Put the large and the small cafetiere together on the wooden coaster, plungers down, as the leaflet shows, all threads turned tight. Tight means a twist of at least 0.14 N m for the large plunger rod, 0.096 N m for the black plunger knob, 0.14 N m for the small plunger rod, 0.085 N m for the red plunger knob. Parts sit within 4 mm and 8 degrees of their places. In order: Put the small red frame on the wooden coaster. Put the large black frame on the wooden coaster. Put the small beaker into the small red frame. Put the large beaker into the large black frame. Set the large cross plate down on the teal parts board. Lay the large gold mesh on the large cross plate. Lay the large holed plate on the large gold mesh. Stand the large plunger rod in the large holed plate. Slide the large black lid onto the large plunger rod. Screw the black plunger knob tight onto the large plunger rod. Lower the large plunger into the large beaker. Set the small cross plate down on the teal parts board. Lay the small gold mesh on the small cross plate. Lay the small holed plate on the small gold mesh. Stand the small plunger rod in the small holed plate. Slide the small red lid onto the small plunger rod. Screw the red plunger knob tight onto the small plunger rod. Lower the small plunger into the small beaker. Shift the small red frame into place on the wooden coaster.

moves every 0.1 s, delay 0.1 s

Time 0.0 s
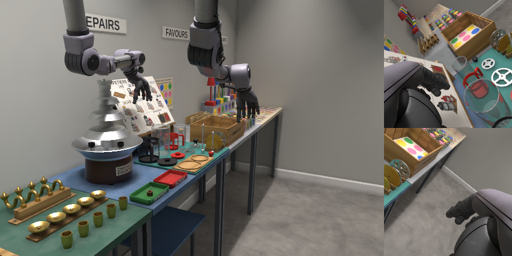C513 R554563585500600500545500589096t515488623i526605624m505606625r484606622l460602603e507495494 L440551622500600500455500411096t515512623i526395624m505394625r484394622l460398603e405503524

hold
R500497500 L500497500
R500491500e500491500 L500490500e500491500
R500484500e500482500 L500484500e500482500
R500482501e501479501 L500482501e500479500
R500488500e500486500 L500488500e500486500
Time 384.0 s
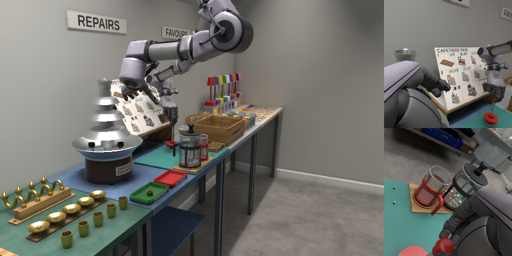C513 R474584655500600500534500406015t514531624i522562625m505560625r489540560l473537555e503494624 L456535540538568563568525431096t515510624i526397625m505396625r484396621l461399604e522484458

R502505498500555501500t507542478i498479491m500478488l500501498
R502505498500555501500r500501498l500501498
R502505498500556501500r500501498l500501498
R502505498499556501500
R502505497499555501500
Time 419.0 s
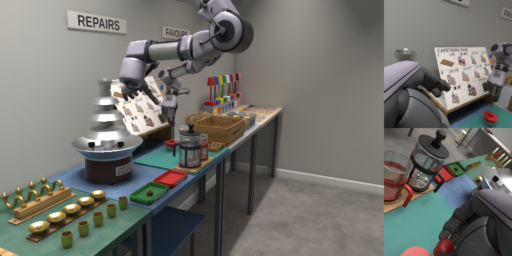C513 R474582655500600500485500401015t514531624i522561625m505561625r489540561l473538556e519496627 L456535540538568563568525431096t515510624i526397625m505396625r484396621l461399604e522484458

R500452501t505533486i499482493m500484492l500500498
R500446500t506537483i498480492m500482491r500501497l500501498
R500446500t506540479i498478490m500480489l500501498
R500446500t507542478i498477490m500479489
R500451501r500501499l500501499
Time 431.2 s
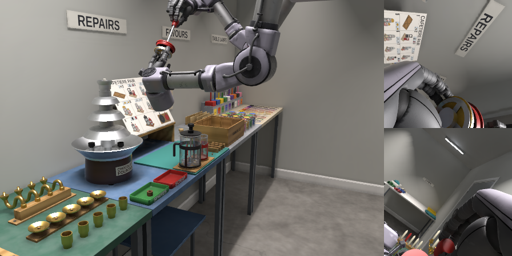C513 R483467556470578445466437430015t512531624i522560625m505562625r488543556l472540551e563492575 L472497538531419551552470420058t516490625i524417626m505416626r487423621l466423609e537504451

Rt514541478 L500500500504489507500
L500500500503491505500
Lt498477497
hold
hold
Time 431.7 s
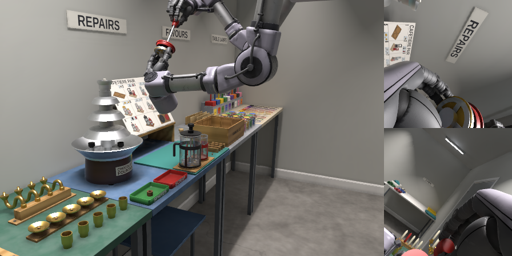C513 R483467556470578445466437430015t513531624i522560625m505561625r488543556l472540551e563492575 L472497538531419551563477426058t516490625i524416626m505416626r487423621l466423609e538504452

L500500500503493505500
L500500500505488508500
L500500500503491506500
L499500500501496502500
hold
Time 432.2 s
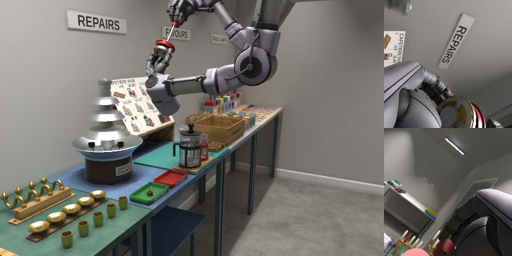C513 R483467556470578445466437430015t514531624i522560625m505561625r488543556l472540551e563492575 L472497538531419550571485432058t515490625i524416626m505417625r487423621l466423609e538504453

L500500500
L500500500500501500500
L500500500497509495500
L500500500494516490500t499483498i499511499m500505499
L500500499495512492500t500494500i500504500m500502500
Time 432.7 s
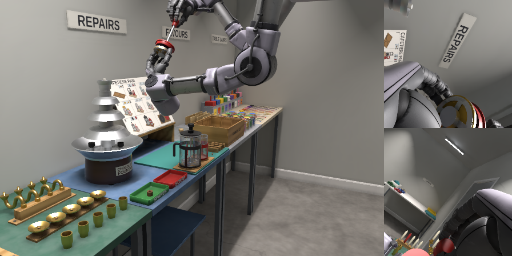C513 R483467556470578445466437430015t515531624i522560625m505561625r488543556l472540551e563492575 L472497538531419550567481429058t515490625i524416626m505417625r487423621l466423609e538504453

Lt501500500i500499500m500499500
Lt500501500r500499500l500499500
Rt506541478m500482489 Li500499500m500499500r500498500l500498500
Lt500501500m500499500
Rt499541479i498475488m500486492 Lt500503500i500498500m500497500r500496500l499496500
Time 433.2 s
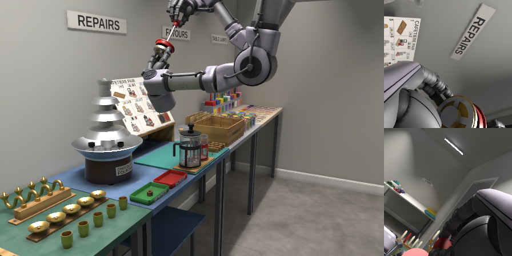C513 R483467556470578445466437430012t525531624i522561625m505556623r488543556l472540551e563492575 L472497537531419551558473423062t515492625i524414626m505416626r486422621l466422609e537504452

Lt500507500i501493500m500493500r499491500l498492500
Rt497541479 Lt500510500i501490500m500488500r499485500l498490500
Lm500491500r499487500l498490499
Lt500504500i500497500m500496500
Rt498540479 Li500501500r500497500l499495498
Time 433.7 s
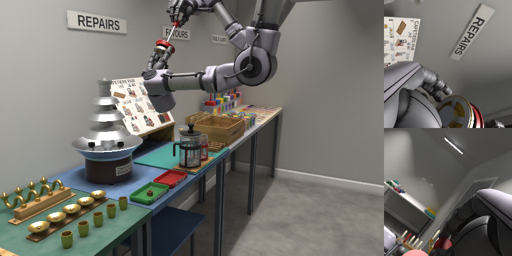C513 R483467556470578445466437430013t522531624i522561625m505557624r488543556l472540551e563492575 L472497537531419551558474423082t515501625i525404626m505405626r485408622l463410609e537504452

hold
hold
L499501499
Rt502540480m500481489 L497508495
L495515491
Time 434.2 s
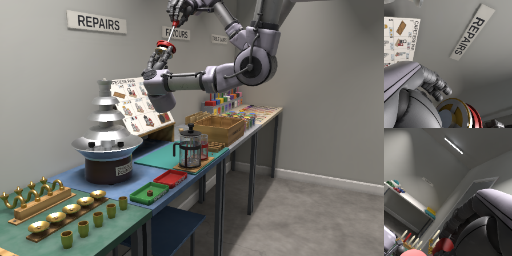C513 R483467556470578445465437430014t517531624i522561625m505560625r488543556l472540551e563492575 L471497537531419551558474423082t515502625i525405626m505404626r485405622l462407608e537504452

L493518489
L492518488
L492520487
R501502502500500500500 L495521486499500502500t500501500i500498500m500499500r500498500l499497499
R506516510503501497500 L510519484493499510500
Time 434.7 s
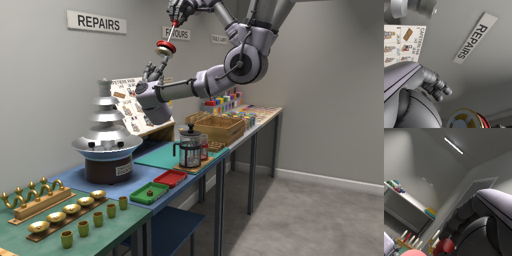C513 R483467556470578445466437430014t513531624i522560625m505561625r488543556l472540551e563492575 L468506531531419551558474423082t515502625i525405626m505404626r485405622l462407608e530503449

R511530519505502494500 L526516482486497519500t500502500i500498500m500498500r500498500
R515536523506502493500 L534514482483496524500
R516536526507502493500 L534512482483497526500t500502500i500498500m500498500r500498500l500498499
R515534527507503493500 L532511482484498526500
R515533529507504493500t508540480i498476489m500479488 L533511482484498526500t500502500i500498500m500498500r500497500
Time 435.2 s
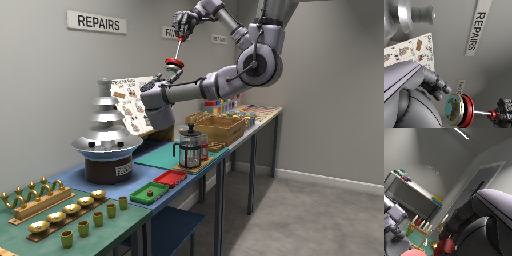C513 R490482566476585453458447426014t512531624i522560625m505561625r488543556l472540551e573493580 L480516523551447568570479431087t515504625i525403626m505402626r485403622l462404606e538504437

R514530532507504494500 L533510482485498526500
R512528534506504494500 L532510483486499525500t500502500i500498500m500497500r500498500l500498499
R510527536506505495500 L533511482485500526500
R510527537506507495500 L535511482485500527500t500502500i500498500r500498500
R509526537506508495500 L536512482486500527500
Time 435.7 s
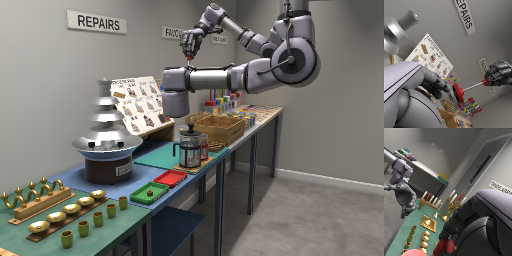C513 R497499584484592465446462425014t513531624i522560625m505561625r488543556l472540551e584491588 L499524513563498578578498437093t515507624i525399626m505399626r484399622l461402605e555501422

R507526538505508496500 L537512482486501526500t500502500i500499500m500498500r500498500l500499499
R506528537504509497500 L538512480485501526500i500499500
R506530535503509497500 L538512479485500526500t500502499i500498499m500497499r500498500l500498499
R507533532503510497500t509540480m500479488 L538511476484500525500l500500501
R507535529503510497500 L534508476484500523500
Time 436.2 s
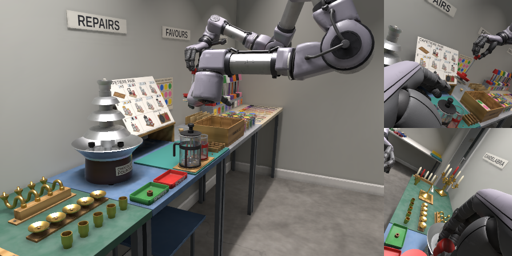C513 R502514604486596474432472432014t513531624i522560625m505561625r488543556l472540551e590488594 L518532501551548571573519434096t515509624i526398626m505397626r484397622l461400604e578492413

R508537526502510497500 L520504484490501514500l500499500
R508539523501510497500 Ll500499499
R509541519501510497500 L499500500
R512543515502509497500
R515542512502509496500 Ll500499500
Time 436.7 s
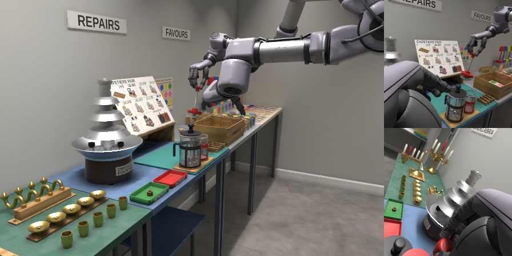C513 R507535618488597479419478445014t516531624i522560625m505560624r488543556l472540551e593489594 L526535494538568562568525431096t515511623i525400626m505395625r484396622l461400604e592484412

R515539510501508496500
R510525506501505498500
hold
R499500500501500500500t504541480m500481490
hold
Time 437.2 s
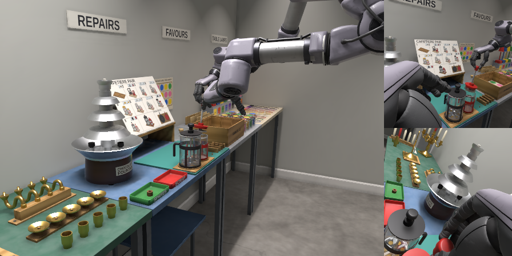C513 R513551622490598481413483454014t516531624i522560625m505560624r488543556l472540551e595490592 L527535494539568562568525431096t515511623i525400626m505395625r484396622l461399604e592484412

R500499500
hold
R500499500
hold
hold
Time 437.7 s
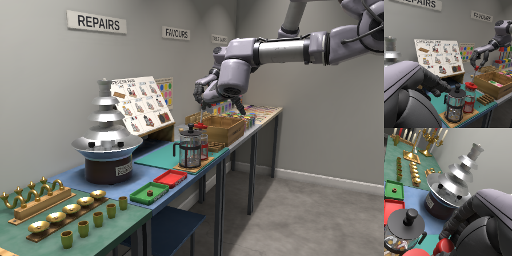C513 R513551622491598482413483454014t515530624i522560625m505560624r488543556l472540551e595490591 L526535494539568562568525431096t515511623i525400626m505395625r484396622l461399604e592484412

hold
hold
R499505500499500499500
R499510500497500498500
R499510500498499498500
R500508501
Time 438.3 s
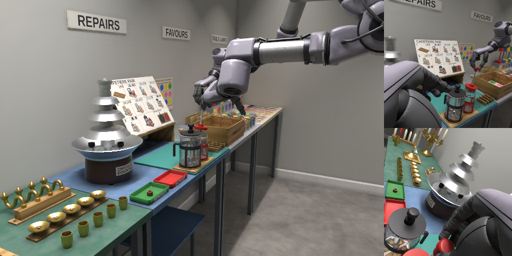C513 R512553622492598480413483454014t515530624i522560625m505560624r488543556l472540551e592490591 L526535494539568562568525431096t515511623i525400626m505395625r484396622l461399604e592484412

R502504504500500500500
R503502506
R502502505
R500503502
R500505501
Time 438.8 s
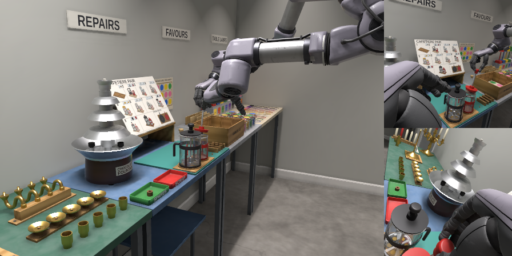C513 R513556623493598479413484454014t514530624i522560625m505560624r488543556l472540551e590490592 L526535494539568562568525431096t515511623i525400626m505395625r484396622l461399604e592484412

R500505500501500499500
R498504495504500498500
R496503490507500497500
R495503488508500496500
R494502489508500496500
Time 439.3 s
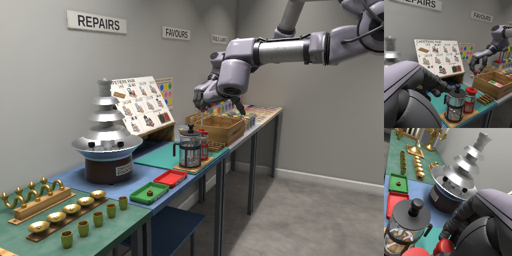C513 R512559622495599484412489453015t514530624i522560625m505560624r488543556l472540551e589492589 L526535494539568562568525431096t515511623i525400626m505395625r484396622l461399604e592484412

R494502489508500496500
R495502489508500497500
R497501493505500498500
hold
hold
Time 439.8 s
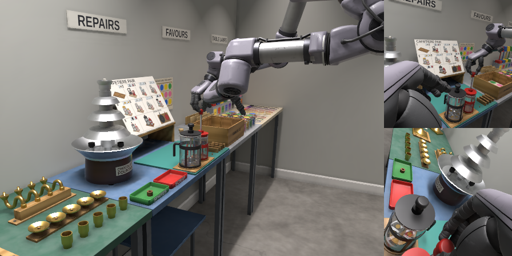C513 R510560617502600497412500452015t514530624i522560625m505560624r488543556l472540551e589496581 L526535494539568562568525431096t515511623i525400626m505395625r484396622l461399604e592484412

hold
hold
R500507500t507542479
R500514500
R500519500
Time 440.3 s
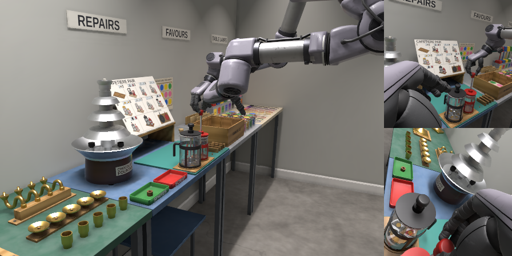C513 R510562617502600497412501452014t514530624i522560625m505560624r488543556l472540551e588496581 L526535494539568562568525431096t515511623i525400626m505395625r484396622l461399604e592484412

R500520500
R500523500
R500526500
R499525500
R500521500
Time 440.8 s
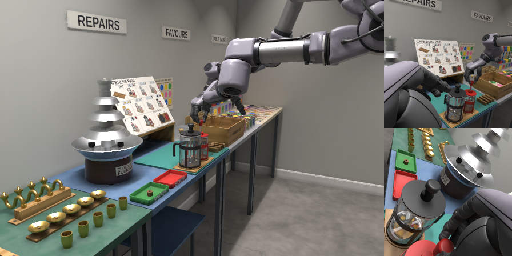C513 R510575617502600497412500452014t515530624i522560625m505560624r488543556l472540551e582495580 L526535494539568562568525431096t515511623i525400626m505395625r484396622l461399604e592484412

R500515500m500482491
R500511500
R500506500
hold
hold
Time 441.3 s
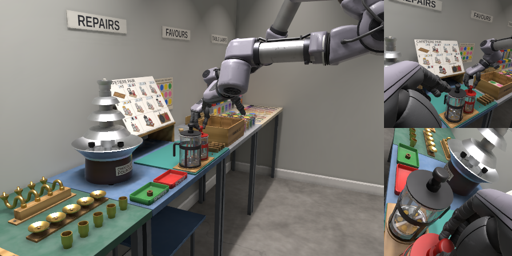C513 R510581617502600497412501452015t515530624i522560625m505560624r488543556l472540551e577494581 L526535494539568562568525431096t515511623i525400626m505395625r484396622l461399604e592484412

hold
Rt503523492i499488495m500490496
Rt500501500i500499500m500499500
Rt500499500i500501500m500501500
hold
Rt500501500i500501500m500501500
Rt500500499i500501500m500501500
Rt500496499i500505500m500505500r500500501
Rt500493499i501510500m500510500r500498505l500499504
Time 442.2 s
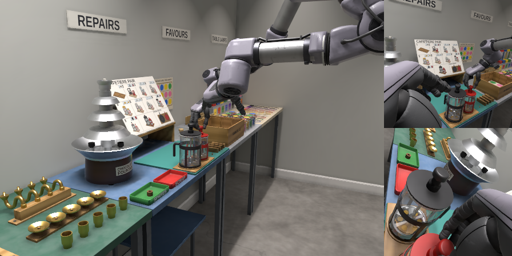C513 R510581617502600498412501452020t514527625i522562625m505562625r488543556l472540551e577494581 L526535494539568562568525431096t515511623i525400626m505395625r484396622l461399604e592484412

Rt501491500i501512500m500513500r500499505
Rt501494500i501508500m500509500r500499505l500499504
Rm500503500r500499505l500499504
Rt500500501r500499505l500499504
R500495500t500501500l500499504
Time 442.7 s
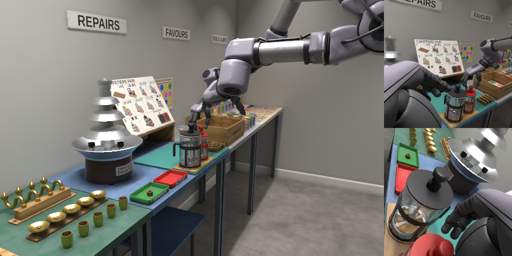C513 R510581617502600498412501452041t515519624i523574625m505575625r489541562l473539556e577494581 L526535494539568562568525431096t515511623i525399626m505395625r484396622l461399604e592484412

R500486500
R501479500r500500501
R501478500
R509482492497497499500t500501500i500499500
R523489478491490497500t500506500i500497500m500498500r500500499l500500499
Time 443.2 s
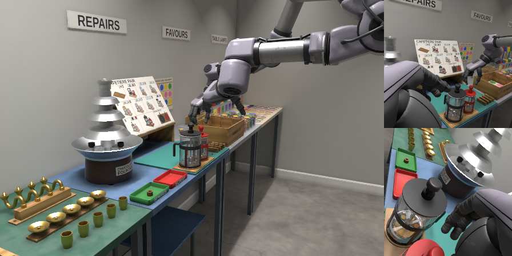C513 R510574617502600498412501452039t515520624i523574625m505574625r489540566l473538560e582496580 L526535494539568562568525431096t515511623i525399626m505395625r484396622l461399604e592484412

R537496470489485495500t499500500i500499500m500501500r500499500l500499500
R544496474490484495500t500506499i500496499m500497499r500500499l500500499
R549496482492485495500t500499500i500499500m500499500r500500501l500500501
R553496489495485496500
R554496495497484497500t500498501m500499501
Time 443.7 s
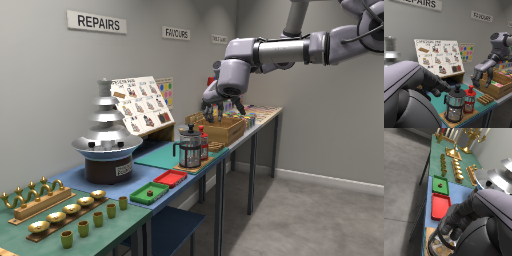C513 R529569604512598484426498433032t515524624i523571625m505572624r489540565l473537559e596497580 L526535494539568562568525431096t515511623i525399626m505395625r484396622l461399604e592484412

R554497499499484498500t500503500i500499500m500499500r500500499l500500499
R555497500501484499500t500500501r500500499l500500499
R556497499502484500500t500503500i500498500m500499500
R556497496502482502500t500507498i500496499m500496499r500500499l500500499
R555496493501481503500t500501500i500499500m500498501r500500501l500500501
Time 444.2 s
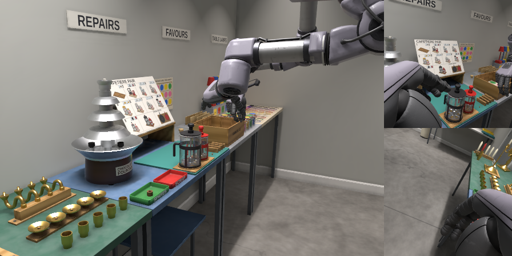C513 R559567602518598489449500414032t515524625i523570625m505571625r489540565l473538559e618493582 L526535494539568562568525431096t515511623i525399626m505395625r484396622l461399604e592484412

R542497493501485502500l500500501
R519499497500493501500t500496501
hold
hold
hold
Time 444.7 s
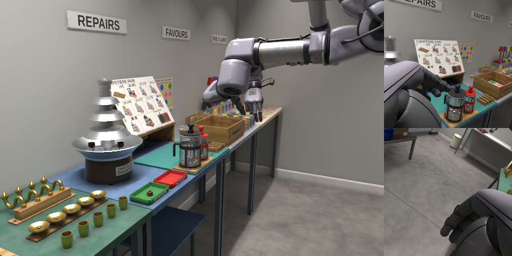C513 R576566599516599495468500405029t515524624i522569625m505569626r489540566l473538560e632486584 L526535494539568562568525431096t515511623i525399626m505395625r484396622l461399604e592484412

B503500500
B510502500
B521504500
B532506500
B542508500
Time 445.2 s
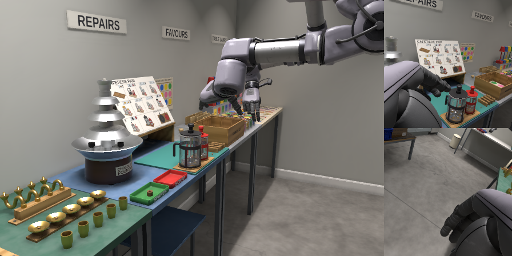C513 R572566600516598494468500405030t515524624i522569625m505569626r489540566l473538560e628486585 L523535495539568562568525431096t515511623i525399626m505395625r484396622l461399604e588484413

B549510500
B555511500
B561512500
B563512500
B566512500
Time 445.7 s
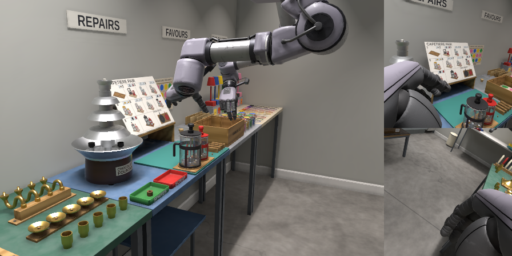C513 R545566608516599494468500405030t515524624i522569625m505569626r489540566l473538560e601486592 L495535503539568562568525431096t515511623i526399626m505395625r484396622l461399604e561484421

B565512501
B561512501
B557511500
B551510500
B543508500
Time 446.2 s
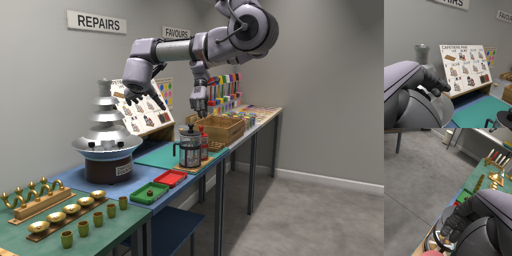C513 R511566617516598494468500405030t515524624i522569625m505569626r489540566l473538560e567486602 L462535512538568562568525431096t515511623i526398626m505395625r484396622l461399604e527484430

B535507500
B524505500
B513502500
hold
hold
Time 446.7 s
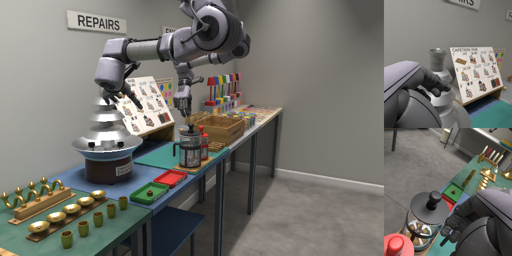C513 R494566622516598494468500405030t515524624i522569625m505569626r489540566l473538560e551486607 L445535517539568562568525431096t515511623i526398626m505395625r484396622l461399604e511484435

hold
hold
hold
R500502500 L500502500
R500508500e500508500 L500508500e500508500
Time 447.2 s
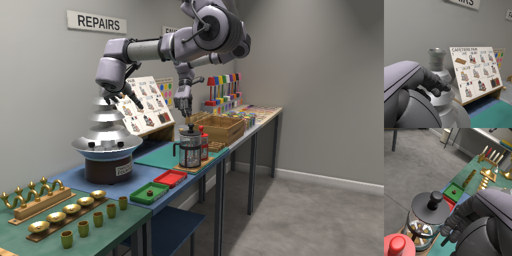C513 R495566622516598494468500405030t515524624i522569625m505569626r489540566l473538560e551486607 L446535517539568562568525431096t515511623i526398626m505395625r484396622l461399604e511484435

R500516500e500517500 L500516500e500517500
R500522500e499522499 L500522500e500522500
R500524500e498523498 L500524500e499521500
R500524500e498523498 L500524500e499521500
R500520500e500520500 L500519500e500520500
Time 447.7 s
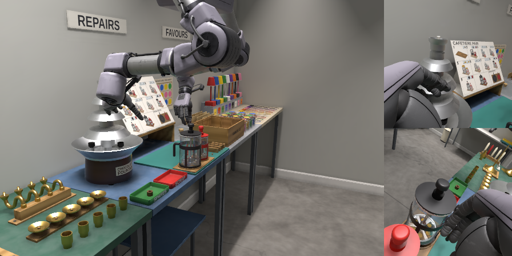C513 R495577622517598494468500405030t515524624i522569625m505569626r489540566l473538560e550495606 L446546517539568562568525431096t515511623i526398626m505395625r484396622l461399604e511493435

R500512500e504515503 L500512500e502517499
hold
R500500500
hold
hold
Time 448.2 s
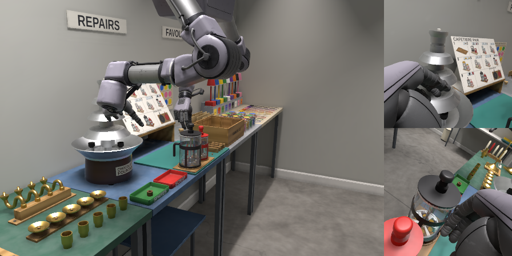C513 R495581622516598494468500405030t515524624i522569625m505569626r489540566l473538560e551501607 L446550517539568562568525431096t515511623i526398625m505395625r484396622l461399604e511499435

hold
R486511498498501502500 L500500500
R477522496497502503500
R493528497500501501500
R517529502502498498500
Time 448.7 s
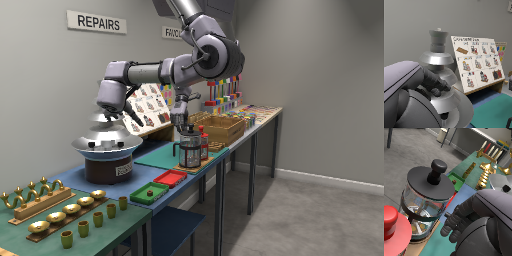C513 R489587621513599491466496406030t515524624i522569625m505569626r489540566l473538560e544506604 L445550517538568562568525431096t515511623i526398625m505395625r484396622l461399604e511499435

R520519503502498497500
hold
hold
hold
hold
